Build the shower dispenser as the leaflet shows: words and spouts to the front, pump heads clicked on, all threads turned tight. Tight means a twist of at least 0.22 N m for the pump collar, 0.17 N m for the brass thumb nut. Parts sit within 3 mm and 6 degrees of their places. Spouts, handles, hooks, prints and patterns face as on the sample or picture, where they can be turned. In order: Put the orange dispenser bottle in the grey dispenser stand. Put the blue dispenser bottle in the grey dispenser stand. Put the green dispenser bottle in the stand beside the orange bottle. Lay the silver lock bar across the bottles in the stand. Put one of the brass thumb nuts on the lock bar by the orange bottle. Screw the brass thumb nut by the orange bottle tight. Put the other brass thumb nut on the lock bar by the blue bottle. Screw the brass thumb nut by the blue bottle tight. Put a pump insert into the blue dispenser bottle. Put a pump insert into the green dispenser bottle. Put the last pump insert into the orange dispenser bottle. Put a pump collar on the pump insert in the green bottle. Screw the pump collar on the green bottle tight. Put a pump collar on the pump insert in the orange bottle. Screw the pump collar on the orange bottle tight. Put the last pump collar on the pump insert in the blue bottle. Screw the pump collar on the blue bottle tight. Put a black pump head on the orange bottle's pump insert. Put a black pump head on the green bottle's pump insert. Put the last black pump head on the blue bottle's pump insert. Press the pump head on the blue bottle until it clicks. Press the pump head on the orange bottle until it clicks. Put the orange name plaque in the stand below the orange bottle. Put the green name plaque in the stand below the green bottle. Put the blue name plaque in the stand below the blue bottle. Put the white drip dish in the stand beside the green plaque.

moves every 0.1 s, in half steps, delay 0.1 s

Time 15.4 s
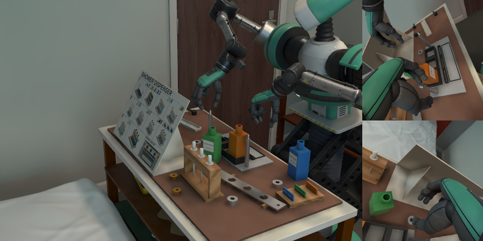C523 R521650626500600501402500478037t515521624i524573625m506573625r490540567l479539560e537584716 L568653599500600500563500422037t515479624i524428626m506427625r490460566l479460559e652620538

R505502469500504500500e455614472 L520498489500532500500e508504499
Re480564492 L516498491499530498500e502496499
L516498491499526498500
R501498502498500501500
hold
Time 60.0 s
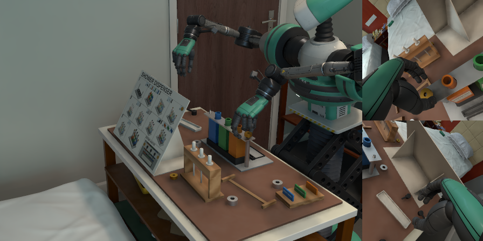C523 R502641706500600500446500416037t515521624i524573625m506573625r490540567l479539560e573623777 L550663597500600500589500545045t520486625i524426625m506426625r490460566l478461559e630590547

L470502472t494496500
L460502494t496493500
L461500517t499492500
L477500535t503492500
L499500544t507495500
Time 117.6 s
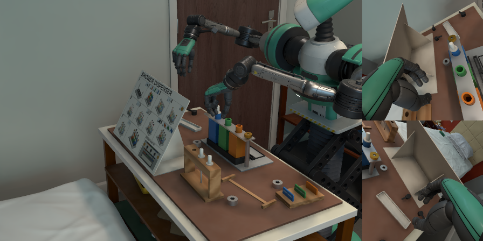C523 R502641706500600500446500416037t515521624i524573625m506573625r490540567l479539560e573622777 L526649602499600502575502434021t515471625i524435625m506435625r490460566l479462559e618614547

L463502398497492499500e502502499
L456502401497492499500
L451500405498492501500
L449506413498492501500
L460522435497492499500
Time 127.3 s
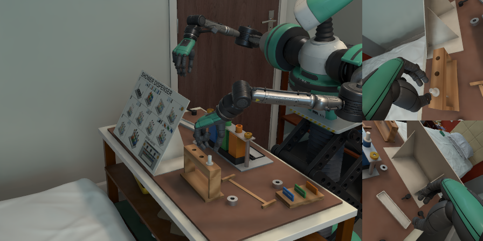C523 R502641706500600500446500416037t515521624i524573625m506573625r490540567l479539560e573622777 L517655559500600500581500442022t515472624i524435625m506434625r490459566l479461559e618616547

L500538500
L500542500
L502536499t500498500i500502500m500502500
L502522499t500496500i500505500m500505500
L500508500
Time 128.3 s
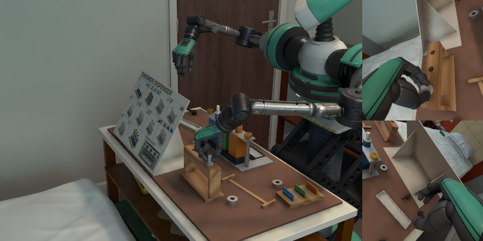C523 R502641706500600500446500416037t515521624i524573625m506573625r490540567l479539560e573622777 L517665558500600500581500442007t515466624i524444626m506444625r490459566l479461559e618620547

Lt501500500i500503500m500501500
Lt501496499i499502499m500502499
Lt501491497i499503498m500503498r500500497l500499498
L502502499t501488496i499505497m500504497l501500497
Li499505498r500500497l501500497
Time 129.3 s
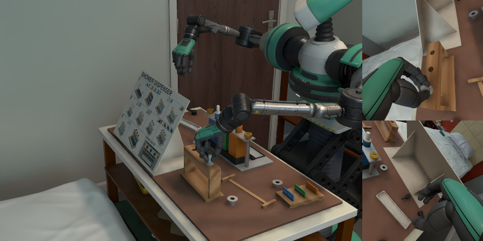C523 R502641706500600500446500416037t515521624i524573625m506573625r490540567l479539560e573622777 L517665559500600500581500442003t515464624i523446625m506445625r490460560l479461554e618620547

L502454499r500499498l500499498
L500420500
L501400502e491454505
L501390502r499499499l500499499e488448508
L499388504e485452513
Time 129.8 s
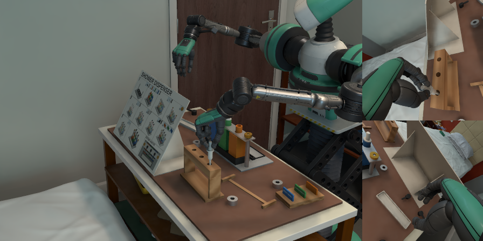C523 R502641706500600500446500416037t515521624i524573625m506573625r490540567l479539560e573622777 L517647559500600500582500442003t515464624i524446625m506446625r490459557l479460552e617611548

L498408528500498500500e487460512
L495438564r500499499l500499499e488474510
L510464589502498499500e506482500
L534484594
L555486592501498502500
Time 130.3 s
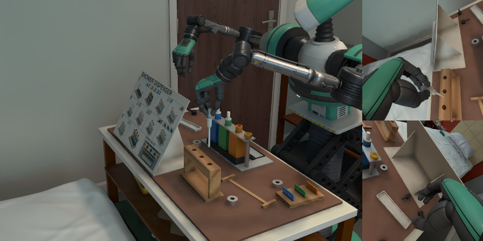C523 R501641706500600500446500416037t515521624i524573625m506573625r490540567l479539560e573622777 L518629573500600500582500443003t515464624i524446625m506446625r490458556l478458551e618604549

L565494591
L566490588
L564492589502498499500e532488488
L562492589e527484491
L565492591502498499500e518484496
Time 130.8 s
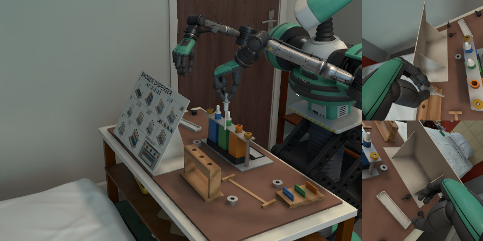C523 R502642706500600500446500416037t515521624i524573625m506573625r490540567l479539560e573622777 L535627598499600500583501445003t515464624i524446625m506446625r490457556l478458551e627602545

L556502577e512488498
L540522552
L522528529502500499500
L508516512
hold
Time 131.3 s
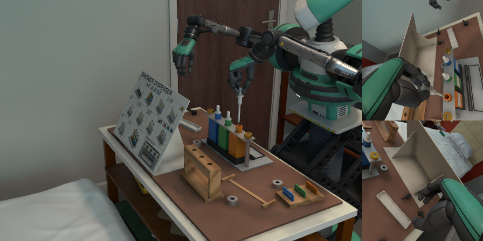C523 R502641706500600500446500416037t515521624i524573625m506573625r490540567l479539560e573622777 L546630613499600501584502446003t515464624i524446625m506446625r490457556l478458551e629601544

hold
hold
hold
hold
L499498498
hold
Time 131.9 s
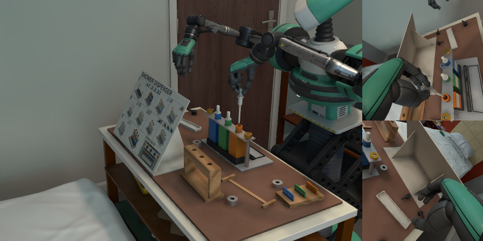C523 R502641706500600500446500416037t515521624i524573625m506573625r490540567l479539560e573622777 L546630613499600502584502445003t515464624i524446625m506446625r490457556l478458551e629601544

hold
hold
L500522500499500504500
L499546498500500506500
L501564497
L502572499
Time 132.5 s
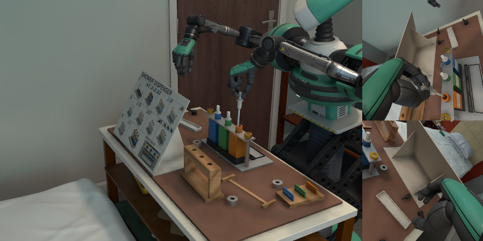C523 R502641706500600500446500416037t515521624i524573625m506573625r490540567l479539560e573622777 L546636613496600502584504446003t515464624i524446625m506446625r490457556l478458551e630605543

L500568500e505518496
L500558500
L500544500
L502536499
L502532499
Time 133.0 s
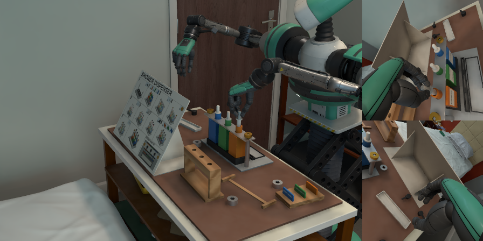C523 R502641706500600500446500416037t515521624i524573625m506573625r490540567l479539560e573622777 L546652613496600502584504445003t515464624i524446625m506446625r490457556l478458551e631610542

L500528500
L500516500
hold
hold
Lt500495498i499503499m500503499
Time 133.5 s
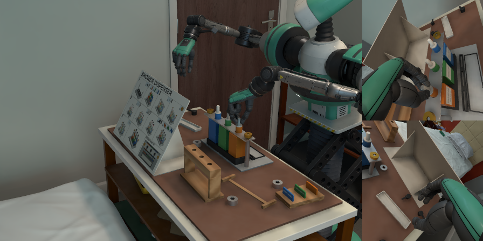C523 R502641706500600500446500416037t515521624i524573625m506573625r490540567l479539560e573622777 L546657613496600502584504445003t515464624i524446625m506446625r490457556l478458551e631612542

L500502500t500501500i500501500m500501500
Li500499500m500499500
Lt500501500i500498500m500498500
Lt500502500i500497500m500497500
Lt500503500i500497500m500497500
Lt500507500i500490500m500490500r500500503l500501503
Lt500505500i500492500m500492500r500501504
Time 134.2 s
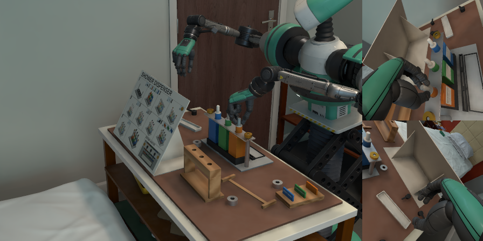C523 R502641706500600500446500416037t515521624i524573625m506573625r490540567l479539560e573622777 L546657613496600502584504445011t515468624i524442626m506442625r490457556l478458551e631612542

Lr500503504l501502506
Lr500502505l500501503
L502480499t501504500i500496500m500496500r500501505l501502503
L503448497t501510500i500490500m500491500r500500504l501501503
L515442476t500511500i500490500m500490500
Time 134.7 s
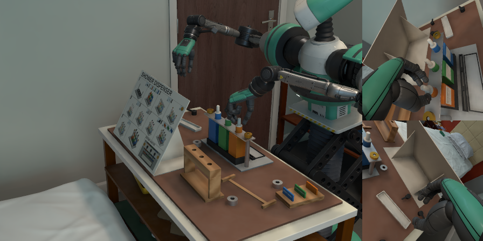C523 R502641706500600500446500416037t515521624i524573625m506573625r490540567l479539560e573622777 L547654613496600502584504445026t515474624i524433626m506432626r490460564l478461557e632610542

L537464440499498498500t500507500i500493500r500500502
L553498416l500500501
L555528411499500498500
L551550416499500498500
L546566427499500496500
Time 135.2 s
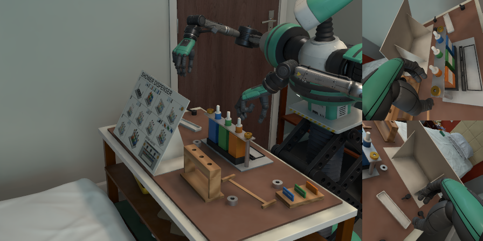C523 R502641706500600500446500416037t515521624i524573625m506573625r490540567l479539560e573622777 L558652595496600501584504446044t515483624i524424626m506424626r490460566l479461559e654614538

L541576432
L541578432499498496500
L543578432
L543576432
L534574443499500498500
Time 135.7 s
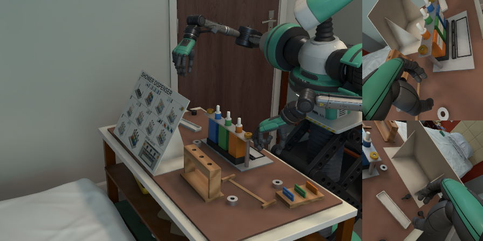C523 R502641706500600500446500416037t515521624i524573625m506573625r490540567l479539560e573622777 L569673576499600501585502447044t515483624i524424626m506424626r490460566l479461559e672618541

L521570466
L510552484497500499500
L503524495
hold
hold
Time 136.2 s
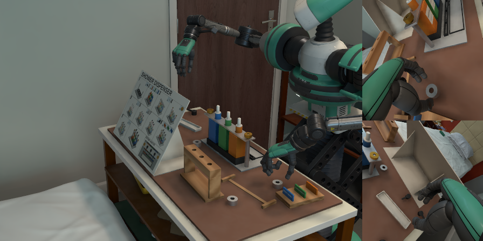C523 R501641706500600500446500416037t515521624i524573625m506573625r490540567l479539560e573622777 L573686569500600500585500447044t515483624i524424626m506424626r490460566l479461559e674620541

hold
L500500500
L500510500
L500528500
L500536500
L500536500
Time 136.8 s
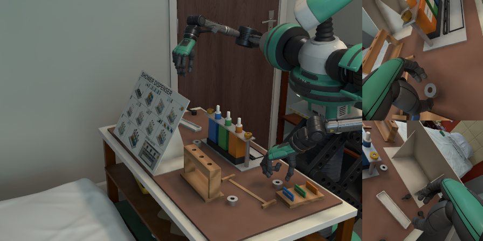C523 R502641706500600500446500416037t515521624i524573625m506573625r490540567l479539560e573622777 L573690569500600500585500447044t515483624i524424626m506424626r490460566l479461559e673620541

L500526500t500494500i500506500m500505500
L500514500
Lt500495500i500506500m500505500
Lt500496500i500506500m500506500
Lt500496500i500506500m500505500
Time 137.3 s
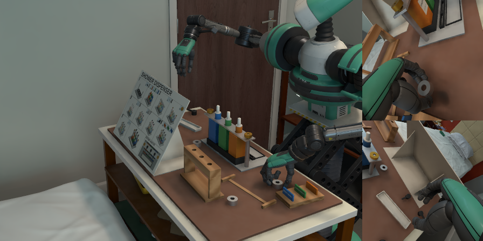C523 R502641706500600500446500416037t515521624i524573625m506573625r490540567l479539560e573622777 L573694569500600500585500447032t515477624i524430626m506429626r490460566l479461559e672621541

Li500506500m500506500
Lt500499500i499502500m500501500
Lt501488497i499506498m500505498r500499498l500499499
Lt502477493i498511496m500509495r500500497l501500498
L500484500500496500500t503470490i498515495m500513494r500500497l501500497
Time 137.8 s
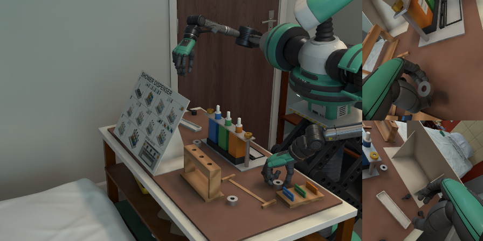C523 R502641706500600500446500416037t515521624i524573625m506573625r490540567l479539560e573622777 L573694569500600500585500447027t515475624i524434626m506434625r490460565l479461559e672621541

L499454503500488500500t503472490r500500497l501500497
L495428510500478500500i498516495r500500497
L490412520500468500500t502475492i498514496m499511496r500500497l500500498
L481408533500464500500t502479494i498513496m499510497r500500497l500500498
L471416547500462500500t502476493i497514496l500499498e469484489
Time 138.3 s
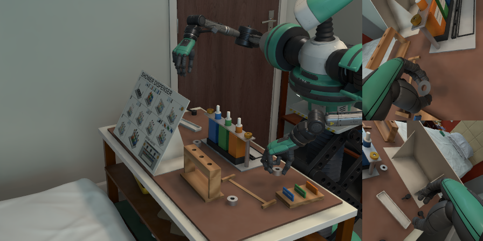C523 R502641706500600500446500416037t515521624i524573625m506573625r490540567l479539560e573622777 L572678572499600500593501464025t515474624i525434626m506434625r490460561l479461555e674618541

L463426560502462499500t503473491i497515495m500512495r500499497l500499498e443486487
L458430566502462499500t503472490i498516495m500513495l500499498e424486485
L459434570502462499500i498516495e410484487
L459434570500464500500r499499499l500499499e397476493
L459434570500464500500e384466506
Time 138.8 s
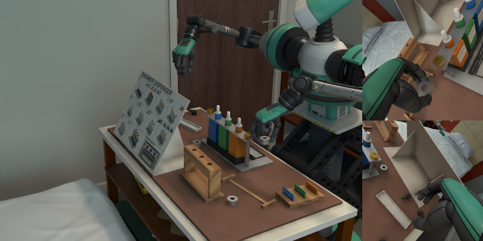C523 R502641706500600500446500416037t515521624i524573625m506573625r490540567l479539560e573623777 L562658589500600500600500498025t515474624i524434626m506434625r490459557l479459552e653613538

L459434570500464500500e380460518
L457438570500462500500r500499499l500499499e378452531
L455446575500462500500
L452456580500462500500
L452468585500464500500
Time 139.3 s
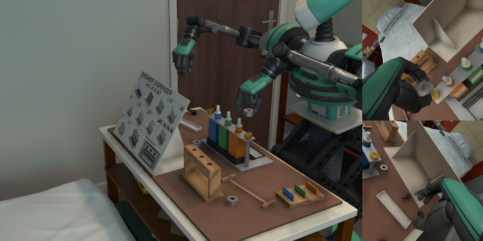C523 R502641706500600500446500416037t515521624i524573625m506573625r490540567l479539560e573622777 L550642608500600499595500533025t515474624i524434626m506434625r490458556l478458551e619601548

L452488585500462500500
L453510582500460500500e401480592
L464534564501464502500e428490578
L481550533501472502500e456510548
L496546508501484502500
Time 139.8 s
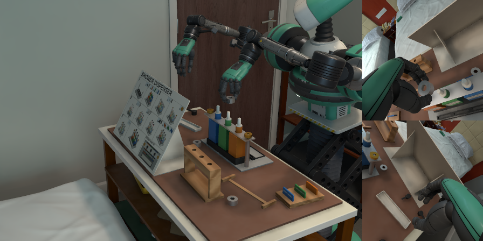C523 R501642706500600500446500416037t515521624i524573625m506573625r490540567l479539560e573622777 L538645628500600499578500563025t515474624i524434626m506434625r490458556l478458551e597598568

L502524499t503476492i498515495m499511495r500499499
L502504499500498500500t503481495i498512497m499509497
hold
hold
L500510500m500508497
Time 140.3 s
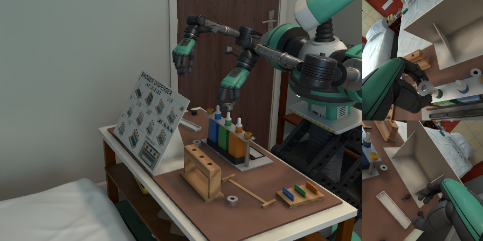C523 R502641706500600500446500416037t515521624i524573625m506573625r490540567l479539560e573622777 L538649628500600499574500567026t516475624i524434626m506435625r490457555l478458550e596600569

L501522497503502501500
L503526497
L504524499501500502500t501479494
L503520501
L500516500
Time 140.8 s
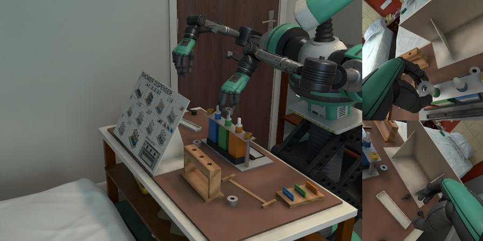C523 R502641706500600500446500416037t515521624i524573625m506573625r490540567l479539560e573622777 L538655628499600500574500567025t516475624i524434626m506435625r490457555l478458550e596603568

hold
L502502499
hold
hold
L500508500
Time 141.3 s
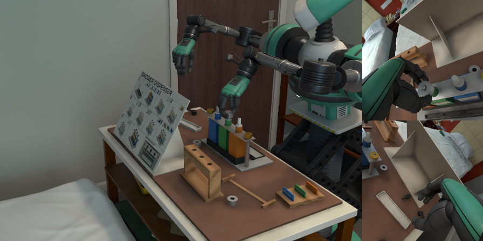C523 R502641706500600500446500416037t515521624i524573625m506573625r490540567l479539560e573622777 L538657628499600500574500567025t515475624i524434626m506435625r490457555l478458550e596603568

L500516500
L500516500
L500512500501504502500
L500506500501524502500
L500502500500544500500e528496468
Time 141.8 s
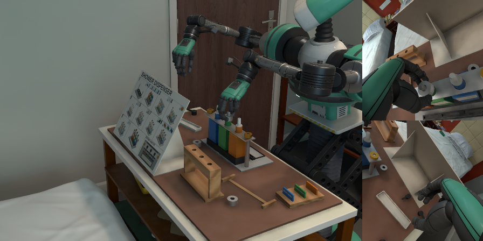C523 R501642706500600500446500416037t515521624i524573625m506573625r490540567l479539560e573622777 L538660628499600501579501561025t515475624i524434626m506434625r490457555l478458550e597605566

L501502497500554500500t501478494i498513496
L501502497500556500500
L500502500500554500500t501476492i498514495m500510496
L500502500500554500500t501473491i498515495m500511496e534506468
L499502498500556500500t502472490i498516495
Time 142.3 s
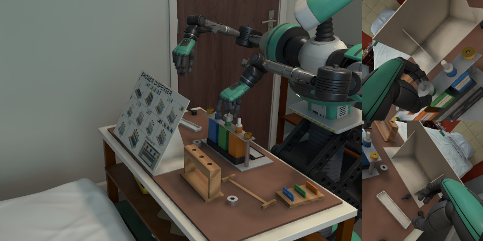C523 R502642706500600500446500416037t515521624i524573625m506573625r490540567l479539560e573622777 L538660628499600501599501514025t515474624i524434626m506435625r490457555l478458550e606606556

L499500498500552500500m500512495
L501500497502532499500
hold
Lt502476492i498514495m499510496
Lt501481494i498512496m499508497
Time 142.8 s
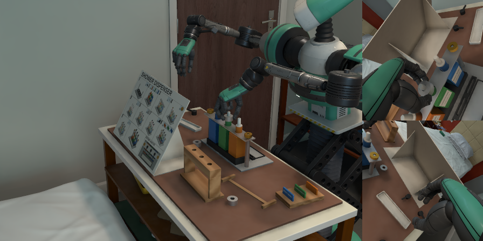C523 R502641706500600500446500416037t515521624i524573625m506573625r490540567l479539560e573622777 L538660628500600501599501490025t515474624i524434626m506434625r490457555l478458550e611608552

Lt501485496i499509498m500506498
Lt500495499i500503499m500502499
Lt501500500i500499500m501500500
Lt500501500i500499500m500499500
Lt500501500i500498500m500498500
Lt499502500i500498500m500498500
Lt499505500i499494500m500494500r500501501l500501501
L500500500t500508500i499491500m500491500r500503503l501503503
Lt500506500r500501505l500501504
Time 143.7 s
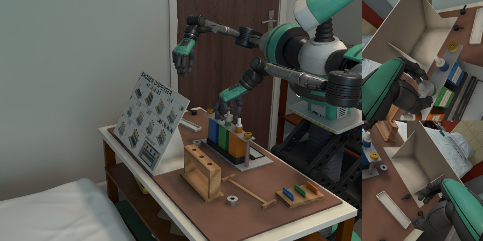C523 R502641706500600500446500416037t515521624i524573625m506573625r490540567l479539560e573622777 L538660628500600502599500490037t515480624i524428626m506428625r490458556l478459551e611608552

Lt500503500r500501504l501501506
Li500499500r500500506
Lr500501505l501501504
L500500500500496500500r500500504
L499500503497468499500r500500502
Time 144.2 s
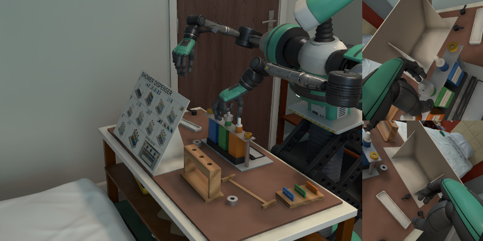C523 R502641706500600500446500416037t515521624i524573625m506573625r490540567l479539560e573622777 L538660628500600502600500490047t515484624i524422626m506423625r490460564l479461558e610608552

L497500503497440499500l500500501e459482536
L497498503497426499500
L500498500498428501500
L500498500498454501500
L500498500
